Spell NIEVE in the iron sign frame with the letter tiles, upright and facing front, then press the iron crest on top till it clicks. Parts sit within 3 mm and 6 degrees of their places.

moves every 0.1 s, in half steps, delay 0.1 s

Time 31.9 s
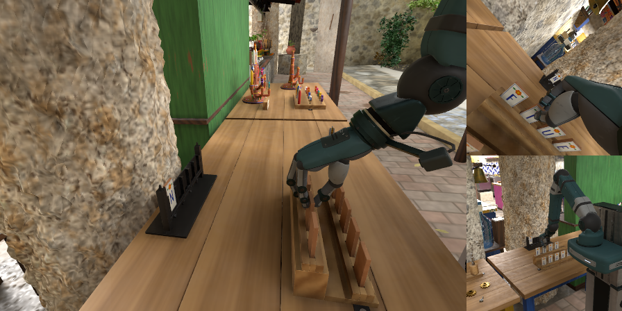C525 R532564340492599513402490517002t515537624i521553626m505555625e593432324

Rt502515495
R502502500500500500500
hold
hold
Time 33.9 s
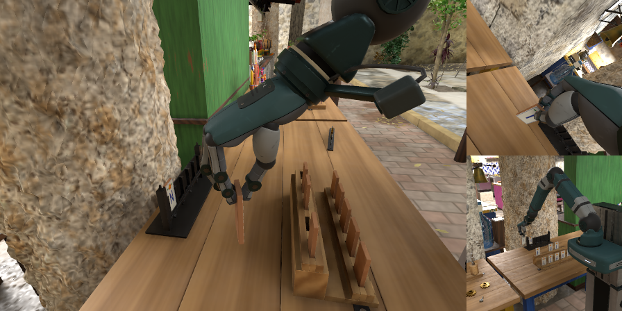C525 R496543312491599510401491494002t516536625i523552626m505554625e591431308

R415500429500488500500
R415502429500490500500
R417502433500490502500
R422500435500492502500
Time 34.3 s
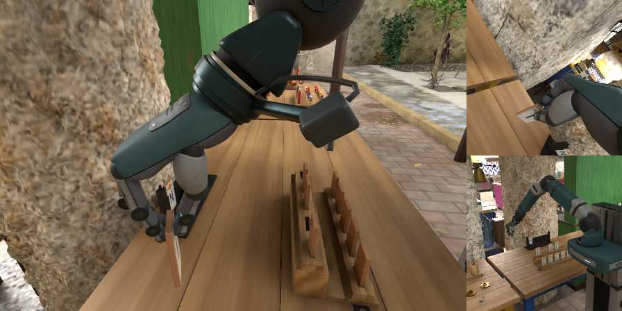C525 R478543298491599509401492485002t516536625i523552626m505554625e582444302

R435500447500494502500
R448500456500494502500
R463500470
R478500480500498502500
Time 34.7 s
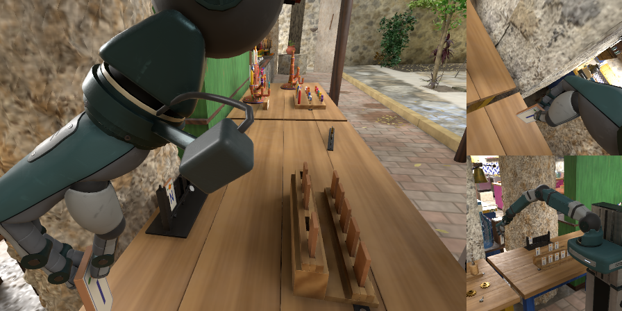C525 R465543287490599509402492480002t516536625i523552626m505554625e577455298

R491500491
R496500496500500502500
hold
R500498500
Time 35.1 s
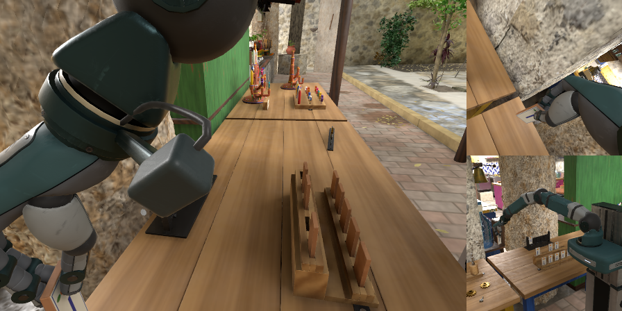C525 R463543285489599508402491480002t516536625i523552626m505554625e577457297

hold
hold
R512498501
R524496503
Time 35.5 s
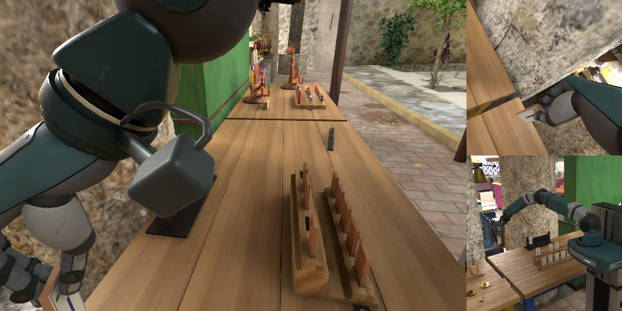C525 R463543286489599508402491480002t516536625i523552626m505554625e577456298

R538494504500500498500
R546496505502498496500t504516494i497487495
R540500504
R526500503500500496500
